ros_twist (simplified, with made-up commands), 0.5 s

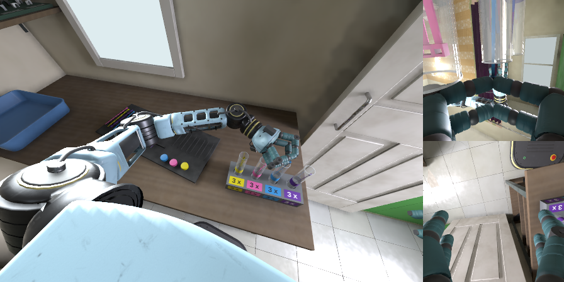R 327 -385 251, 0 0 -100, 0 100 0, 112, tips 19 -66 131, 19 66 131, -19 66 131, -19 -66 131. L 393 -98 212, -30 -94 -13, 95 -31 4, 0, tips 19 6 109, 19 -7 110, -19 -5 108, -19 6 109. Base. Head 26 53. Camera 119 31 566, 53 26 -80, 44 -90 0

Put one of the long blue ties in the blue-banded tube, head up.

right_twist: {linear: {x: 0.000, y: 0.000, z: 0.000}, angular: {x: 0.00, y: 0.00, z: 0.00}}
right_gripper: {position: 0.112}
right_thumb: {thumb_x: 0.000, thumb_y: 0.000, thumb_z: 0.000}
right_index: {index_x: 0.000, index_y: 0.000, index_z: 0.000}
right_middle: {middle_x: 0.000, middle_y: 0.000, middle_z: 0.000}
right_ring: {ring_x: 0.000, ring_y: 0.000, ring_z: 0.000}
left_twist: {linear: {x: 0.002, y: 0.002, z: -0.009}, angular: {x: 0.00, y: 0.00, z: 0.00}}
left_gripper: {position: 0.000}
left_thumb: {thumb_x: 0.000, thumb_y: 0.000, thumb_z: 0.000}
left_index: {index_x: 0.000, index_y: 0.000, index_z: 0.000}
left_middle: {middle_x: 0.000, middle_y: 0.000, middle_z: 0.000}
left_ring: {ring_x: 0.000, ring_y: 0.000, ring_z: 0.000}
cmd_vel: {linear: {x: 0.000, y: 0.000}, angular: {z: 0.000}}
head: {pan: 0.00, tilt: 0.00}
